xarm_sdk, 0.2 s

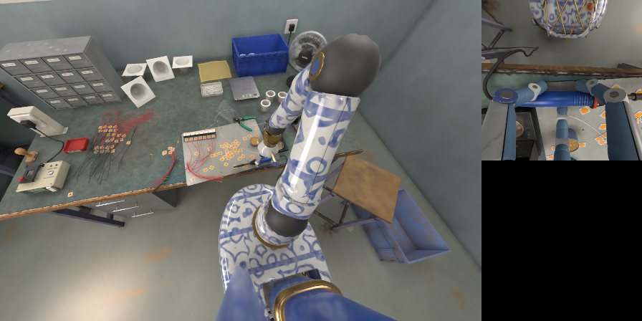R 363 -62 782, 0 5 -100, 47 88 4, 41, tips 0 -35 147, 31 16 147, -13 8 147. Base. Camera 4 137 1481, 48 -11 -87, -22 -98 0
arm.set_servo_cartesian([363.1, -62.5, 782.0, 177.6, -1.4, 151.8])
arm.set_gripper_position(244)
arm.move_thumb(0.0, -35.3, 147.0)
arm.move_index(31.1, 16.1, 146.6)
arm.move_middle(-12.5, 8.2, 147.2)
base.move(0.0, 0.0, 0.0)

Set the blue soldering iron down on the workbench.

arm.set_servo_cartesian([363.1, -62.5, 780.0, 177.5, -1.4, 151.8])
arm.set_gripper_position(155)
arm.move_thumb(0.0, -33.6, 146.7)
arm.move_index(28.3, 17.9, 146.3)
arm.move_middle(-3.9, 2.1, 142.5)
base.move(0.1, 0.1, 0.0)
